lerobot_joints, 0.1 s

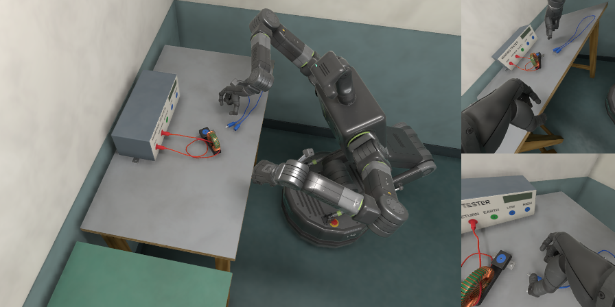R joints 152 31 -106 111 -92 98 -25, 565 -141 905, 40 24 -89, 29 -95 -13, 35, tips 15 12 112, 15 81 113, 6 43 74, -10 40 66, -21 39 59. L joints 156 60 -110 96 -48 74 160, 519 237 941, -9 -6 -99, -54 84 0, 12, tips 15 -28 124, 15 -66 126, 6 -44 74, -10 -40 66, -21 -39 60. Torso joints 70. Base. Camera 826 852 2056, -16 -55 -82, -96 27 1
{"right_j1.pos": 152.1, "right_j2.pos": 31.5, "right_j3.pos": -105.8, "right_j4.pos": 110.8, "right_j5.pos": -91.8, "right_j6.pos": 98.4, "right_j7.pos": -24.7, "right_grip.pos": 37, "right_thumb_x.pos": 14.8, "right_thumb_y.pos": 12.1, "right_thumb_z.pos": 111.6, "right_index_x.pos": 15.2, "right_index_y.pos": 81.5, "right_index_z.pos": 112.9, "right_middle_x.pos": 6.2, "right_middle_y.pos": 43.1, "right_middle_z.pos": 73.8, "right_ring_x.pos": -10.0, "right_ring_y.pos": 40.5, "right_ring_z.pos": 65.9, "right_little_x.pos": -21.1, "right_little_y.pos": 39.2, "right_little_z.pos": 59.2, "left_j1.pos": 156.4, "left_j2.pos": 59.9, "left_j3.pos": -110.0, "left_j4.pos": 96.0, "left_j5.pos": -47.9, "left_j6.pos": 73.9, "left_j7.pos": 160.4, "left_grip.pos": 13, "left_thumb_x.pos": 14.7, "left_thumb_y.pos": -27.8, "left_thumb_z.pos": 124.2, "left_index_x.pos": 15.0, "left_index_y.pos": -66.2, "left_index_z.pos": 125.7, "left_middle_x.pos": 6.1, "left_middle_y.pos": -43.7, "left_middle_z.pos": 74.1, "left_ring_x.pos": -9.6, "left_ring_y.pos": -39.9, "left_ring_z.pos": 65.8, "left_little_x.pos": -21.4, "left_little_y.pos": -39.0, "left_little_z.pos": 59.8, "t1.pos": 69.8, "forward.pos": 0.0, "left.pos": 0.0, "turn_left.pos": 0.0}

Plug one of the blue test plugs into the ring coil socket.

{"right_j1.pos": 152.3, "right_j2.pos": 33.1, "right_j3.pos": -104.3, "right_j4.pos": 115.1, "right_j5.pos": -93.8, "right_j6.pos": 95.9, "right_j7.pos": -30.1, "right_grip.pos": 36, "right_thumb_x.pos": 14.9, "right_thumb_y.pos": 12.9, "right_thumb_z.pos": 111.6, "right_index_x.pos": 15.2, "right_index_y.pos": 81.4, "right_index_z.pos": 112.9, "right_middle_x.pos": 6.2, "right_middle_y.pos": 43.4, "right_middle_z.pos": 73.6, "right_ring_x.pos": -10.1, "right_ring_y.pos": 40.5, "right_ring_z.pos": 65.2, "right_little_x.pos": -20.8, "right_little_y.pos": 39.3, "right_little_z.pos": 59.4, "left_j1.pos": 156.4, "left_j2.pos": 59.9, "left_j3.pos": -109.9, "left_j4.pos": 96.0, "left_j5.pos": -47.9, "left_j6.pos": 73.9, "left_j7.pos": 160.4, "left_grip.pos": 12, "left_thumb_x.pos": 14.8, "left_thumb_y.pos": -27.9, "left_thumb_z.pos": 124.2, "left_index_x.pos": 15.1, "left_index_y.pos": -65.8, "left_index_z.pos": 125.6, "left_middle_x.pos": 6.0, "left_middle_y.pos": -43.8, "left_middle_z.pos": 74.3, "left_ring_x.pos": -9.7, "left_ring_y.pos": -39.8, "left_ring_z.pos": 65.8, "left_little_x.pos": -21.4, "left_little_y.pos": -39.5, "left_little_z.pos": 59.2, "t1.pos": 69.8, "forward.pos": 0.1, "left.pos": 0.1, "turn_left.pos": 0.0}
